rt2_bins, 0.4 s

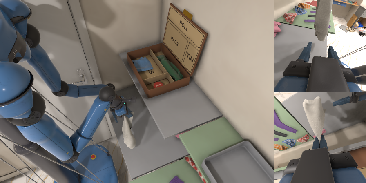R 428 -103 350, 39 -1 -92, 19 98 7, 6. L 395 14 157, 3 -93 -38, -100 -3 -1, 58. Base. Camera 303 -669 1196, 20 63 -75, 93 -36 -5

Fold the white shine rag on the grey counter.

0 128 128 128 128 128 128 255 126 98 124 121 130 123 90 128 128 128
